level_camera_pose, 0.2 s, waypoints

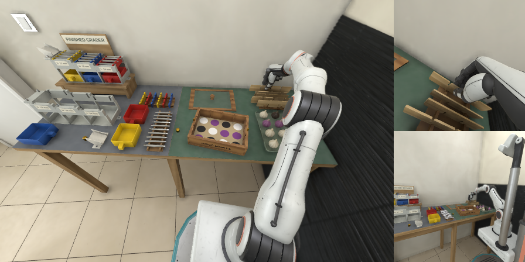R 451 542 821, 2 99 15, 8 -15 98, 0, tips 22 57 176, 34 77 178, 9 77 178, -14 59 80, -31 59 73. Base. Camera 614, 0 77 63, 100 0 0
R613635455502599515508485598000t500500500i500500500m500500500r500500500l500500500 B500500500

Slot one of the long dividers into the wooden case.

R612624454502599515508485598000t503526489i496487495m499487493r500502498l501500500
